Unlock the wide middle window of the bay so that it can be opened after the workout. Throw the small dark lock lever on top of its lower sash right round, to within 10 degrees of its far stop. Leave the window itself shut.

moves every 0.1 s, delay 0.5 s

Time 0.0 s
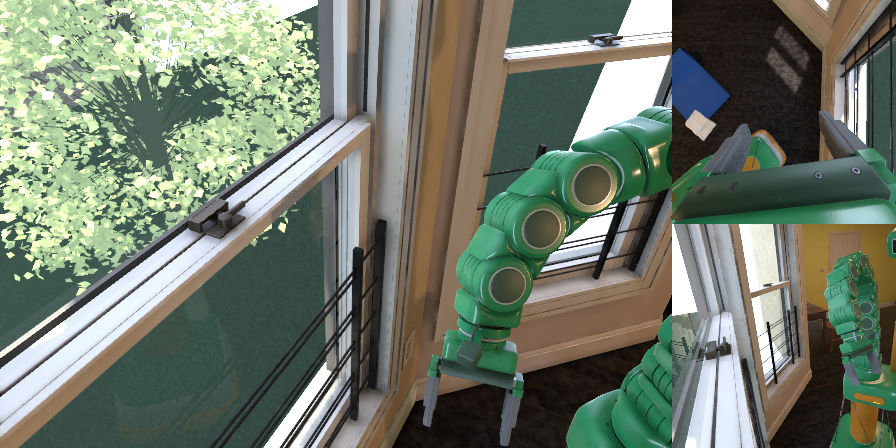C535 R547665359486589456404499529094e614580409

hold
R496493503500503502500
R490484507499507504500
R482473512498511505500
R475464517498514506500
R470461521498515506500
R468462523497515506500
R467462524496515506500
R466464525495515505500
R465466526495515504500
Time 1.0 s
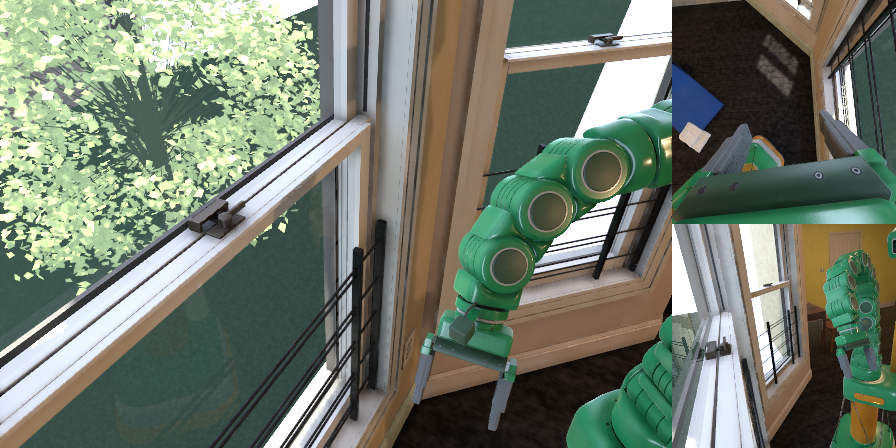C535 R540654364474586457410494542094e619577409

R464467526494515504500
R464469527493515503500
R463471529493514502500
R462473529493513501500
R461475529494511499500
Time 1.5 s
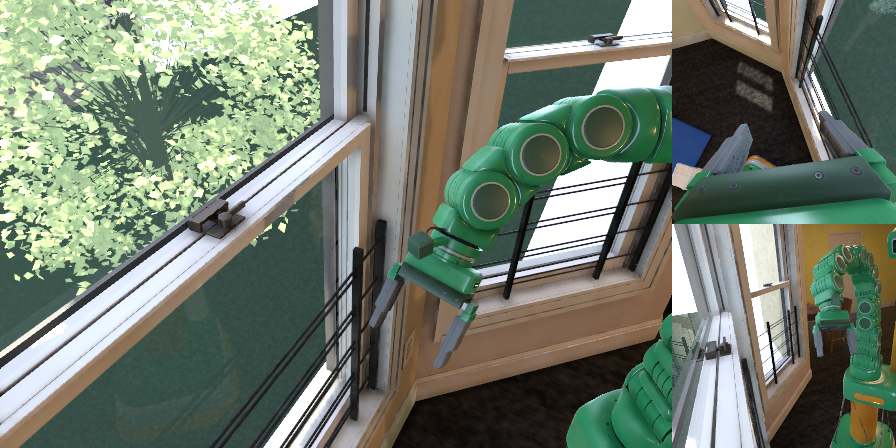C535 R522634377455580461425490566094e619573411

R461476530496507499500
R461479531498503500500
R462481529
R463485528
R467487526
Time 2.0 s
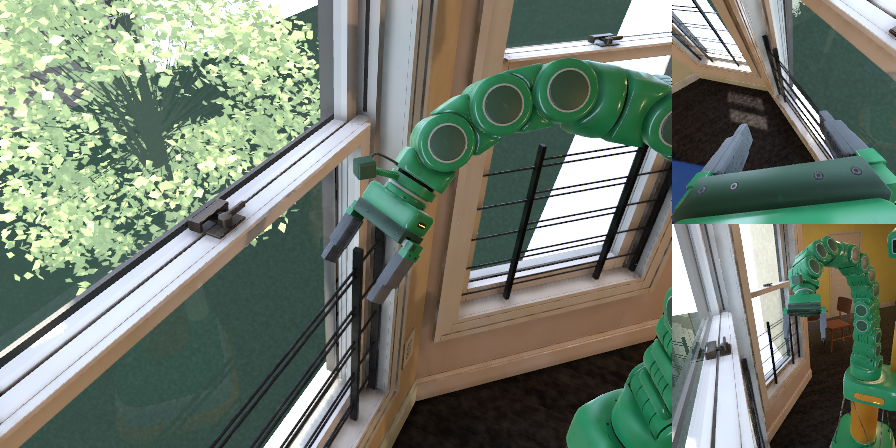C535 R503618392445575464443498582094e607572416

R470488523
R473491520
R479493515
R484496511
R492499506
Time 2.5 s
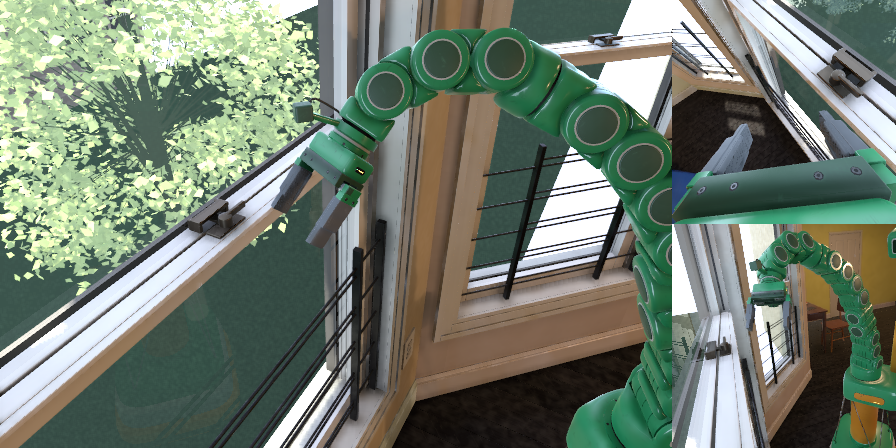C535 R483607409444575464446500584094e586577425

R497500502
hold
hold
R495504501500500499500
R490510503501500498500
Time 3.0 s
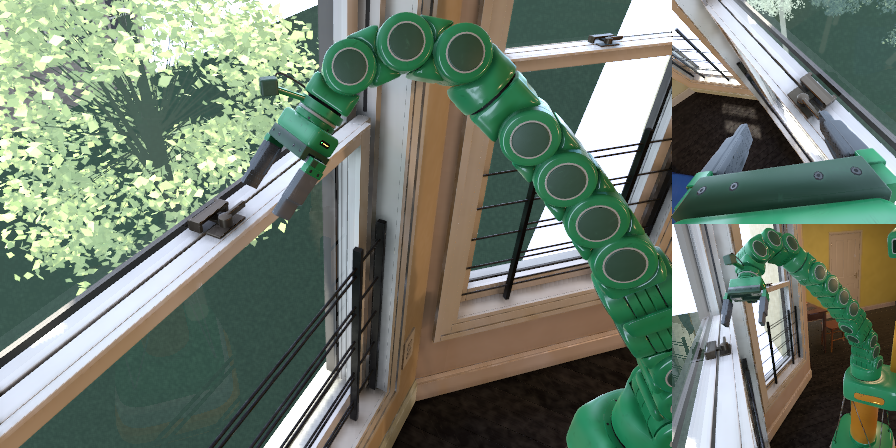C535 R475605415444575464446500584094e571585430

R488517503502500498500
R489520503502500498500
R494516502501500498500
R499512500501500498500
R504506497500501499500
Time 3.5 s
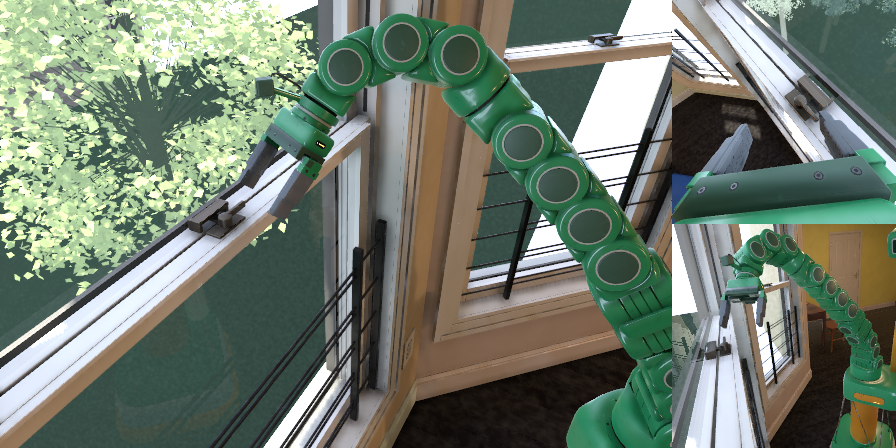C535 R473606416445575464446500584094e568588431

R507502495500503500500
R510499492500505501500
R513499486500506500500
R512498482500507500500
R509500479500507500500
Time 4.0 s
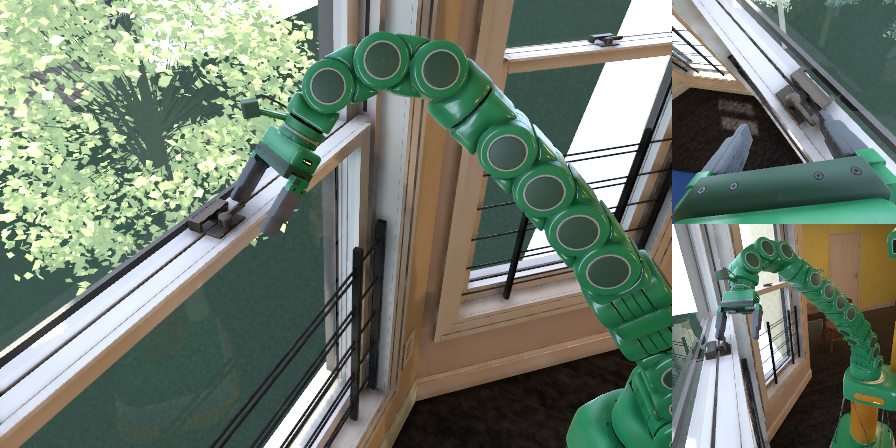C535 R470614416447578466446500584094e566589430

R504500478500507501500
R500500477500507501500
R495501478500506500500
R492501480499506500500
R491501484499505500500
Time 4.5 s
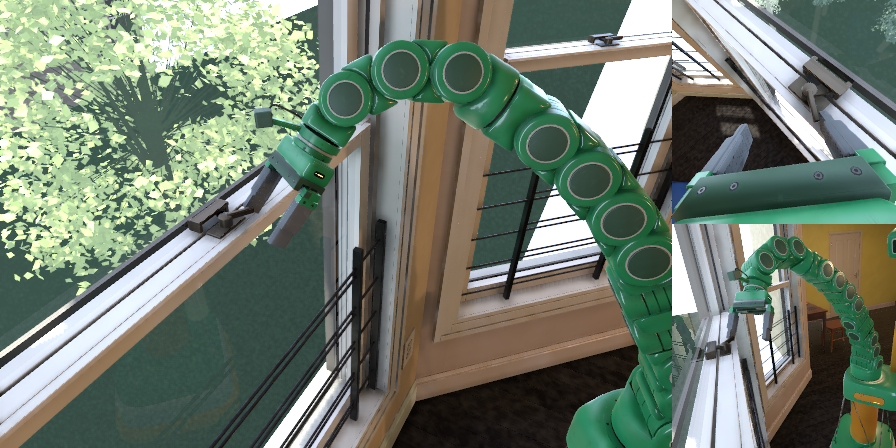C535 R475614409443577472456500590094e577581422

R491501487499503500500
R492501488
hold
R494501489499495501500
hold
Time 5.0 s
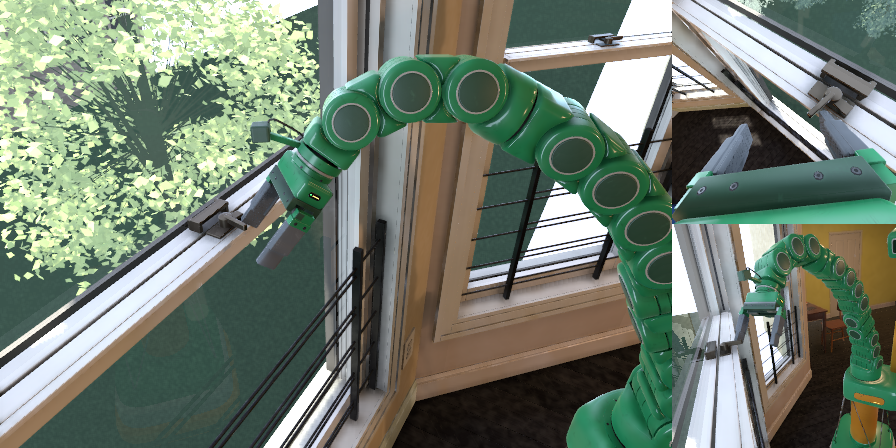C535 R473614401439577481469499595094e579580412

R495501491
R499500495
R503498500
R510495503
R517490506
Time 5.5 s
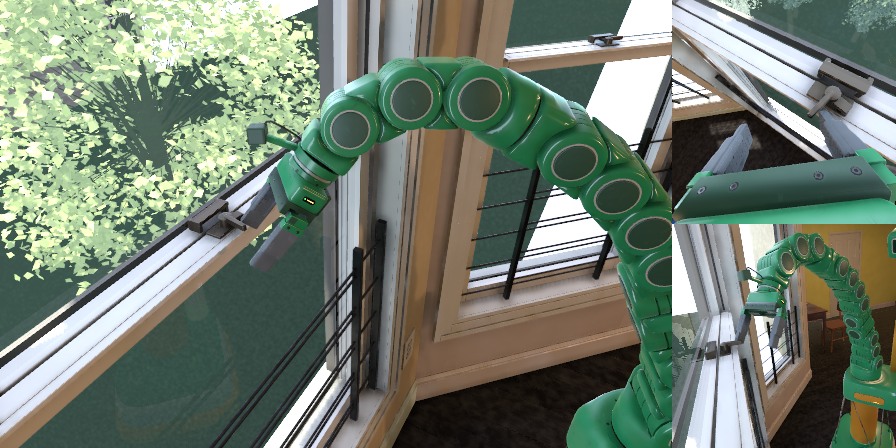C535 R472614400439577484474499597094e578580410

R524484506
R530479505
R534475505
R536474505
R533476504
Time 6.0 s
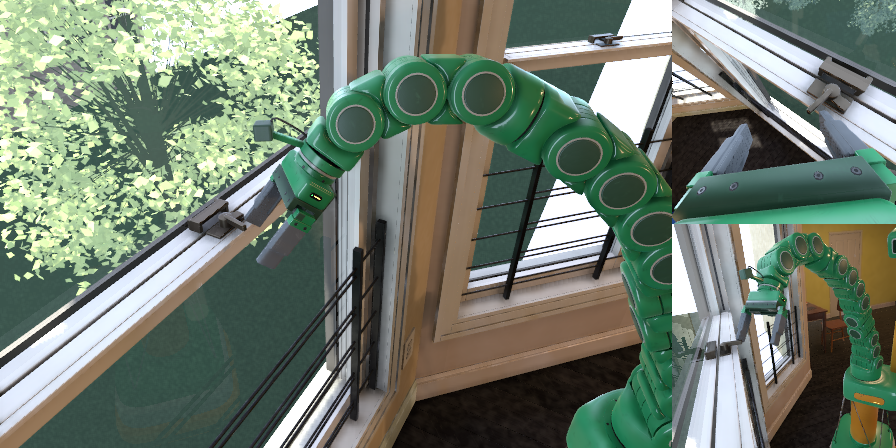C535 R476612402439577481470500595094e583578412

R527481503
R519486502
R512491501
R505496501
hold
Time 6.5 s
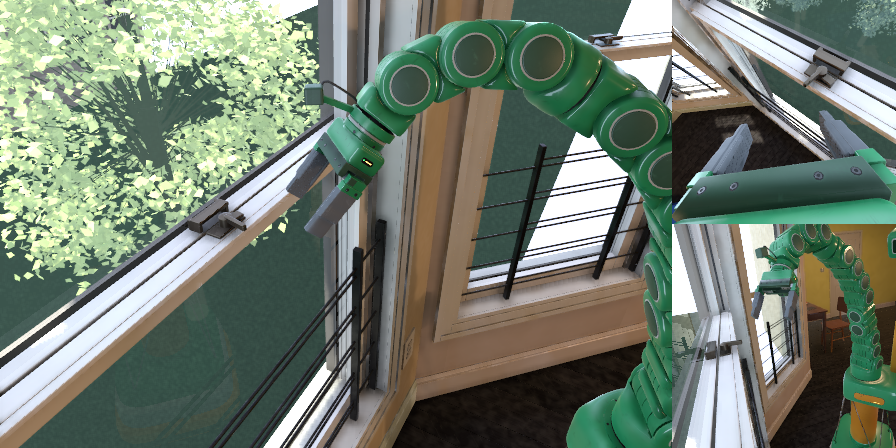C535 R494600404438576480469500595094e599570413

R500500500
hold
hold
hold
hold
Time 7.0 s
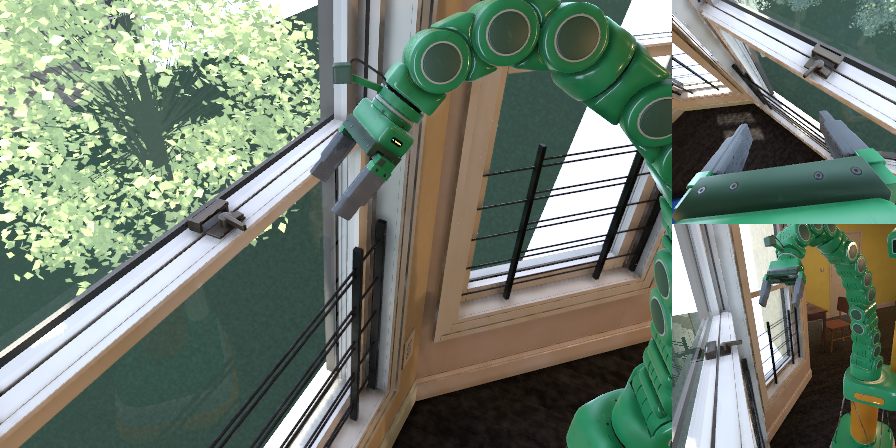C535 R500596405439576480469500595094e604568414

hold
hold
hold
hold
hold
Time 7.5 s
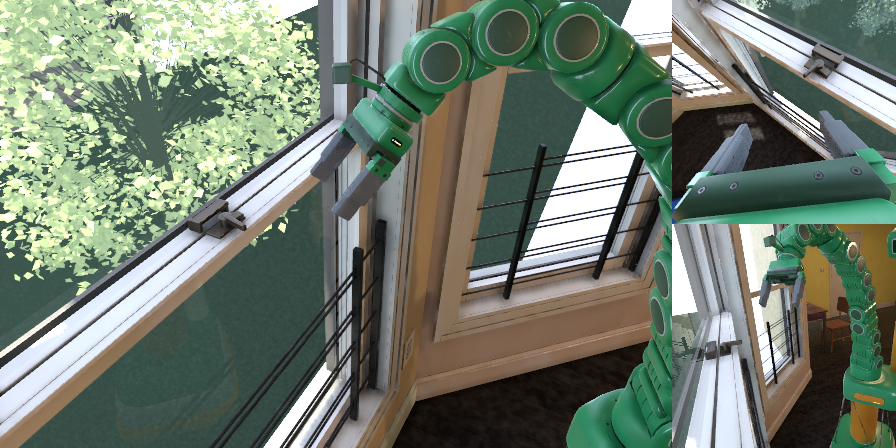C535 R500596404439577480469500595094e604568414

hold
hold
hold
hold
hold
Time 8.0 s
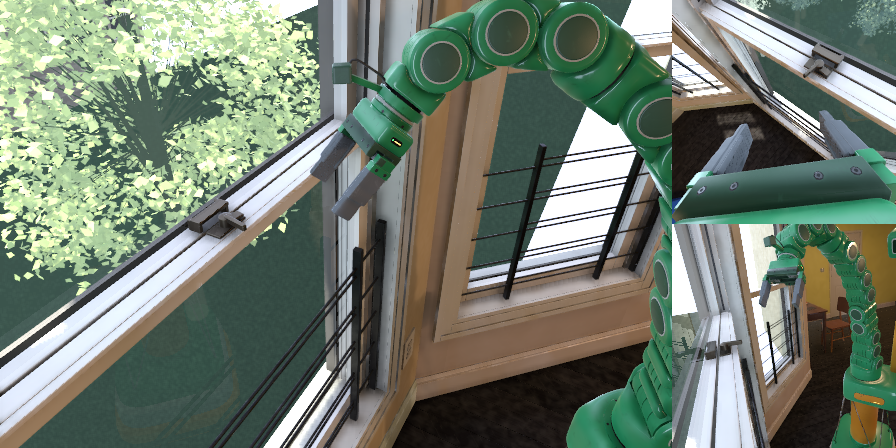C535 R500596404439577480469500595094e604568414

done
